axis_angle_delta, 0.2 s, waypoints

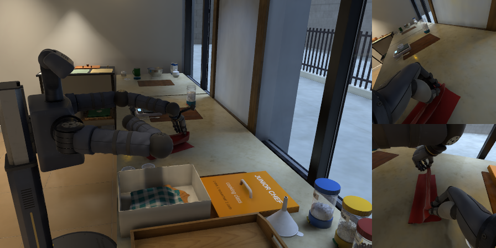R 461 -3 90, 9 54 -84, 97 -25 -5, 0, tips 15 43 126, 23 53 126, 4 49 127, -13 47 122, -28 48 109. L 705 51 86, 30 -4 -95, -43 -90 -10, 0, tips 15 -33 123, 22 -46 124, 4 -44 124, -13 -47 122, -28 -48 110. Base. Camera -43 -1274 707, 46 81 -35, 87 -49 1

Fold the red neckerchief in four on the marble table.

right position: -0.2 1.7 1.6; rotation: 0.67 -0.71 -0.22 2.3; thumb: 0.1 1.9 -0.6; index: -0.2 -1.4 -0.5; middle: 0.0 -0.6 -0.3; ring: 0.0 0.0 0.0; little: 0.0 0.0 0.0
left position: -0.1 1.5 1.4; rotation: -0.91 -0.27 -0.32 1.6; thumb: 0.1 -1.0 -0.3; index: -0.1 0.7 -0.3; middle: 0.0 0.2 -0.1; ring: 0.0 0.0 0.0; little: 0.0 0.0 0.0
